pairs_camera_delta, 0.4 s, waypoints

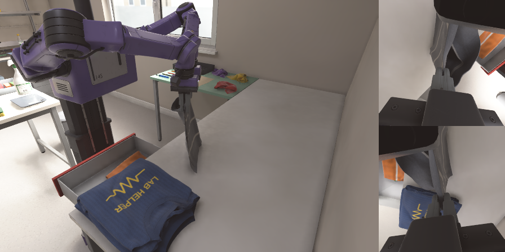R -17 -69 800, 0 86 51, 99 7 -11, 11. L -1 -136 914, 0 86 51, -99 -6 11, 3. Base. Camera 1416, 0 -86 -50

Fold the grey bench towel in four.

R: position x=-43 y=-23 z=-11 rotation rx=+0.1 ry=+14.2 rz=+8.6 grip=-8 | L: position x=-7 y=-17 z=-21 rotation rx=-0.2 ry=+14.4 rz=+8.7 grip=-1 | base forward=+0 left=+0 turn_left=+0.0
